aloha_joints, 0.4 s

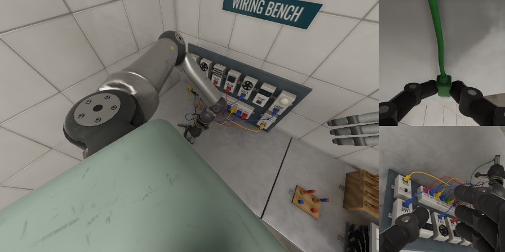R joints 130 41 -108 110 -58 36 23, 504 -73 1298, 5 44 -89, -87 46 18, 27, tips 0 -23 145, 23 21 146, 0 21 146, -23 21 146. L joints 90 42 -134 107 -71 4 -140, 309 338 883, -43 22 -87, -39 -92 -4, 9, tips 0 17 144, 23 -98 133, 0 -10 145, -23 -98 134. Torso joints 860. Base. Camera 101 54 1573, 34 42 -84, 77 -64 0
[1.564, 0.725, -2.344, 1.872, -1.234, 0.076, -2.439, 0.07, 0.000, 0.017, 0.144, 0.023, -0.098, 0.133, 0.000, -0.010, 0.145, -0.023, -0.098, 0.134, 2.276, 0.712, -1.884, 1.918, -1.011, 0.630, 0.393, 0.21, 0.000, -0.023, 0.145, 0.023, 0.021, 0.146, 0.000, 0.021, 0.146, -0.023, 0.021, 0.146, 0.860, 0.000, 0.000, 0.000]

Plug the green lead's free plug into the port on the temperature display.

[1.629, 0.734, -2.363, 1.924, -1.248, 0.105, -2.418, 0.00, 0.000, 0.001, 0.137, 0.023, -0.088, 0.140, 0.000, 0.013, 0.133, -0.023, -0.089, 0.140, 2.282, 0.709, -1.882, 1.911, -1.015, 0.639, 0.392, 0.21, 0.000, -0.023, 0.144, 0.023, 0.022, 0.146, 0.000, 0.022, 0.146, -0.023, 0.022, 0.146, 0.856, 0.000, 0.000, 0.000]
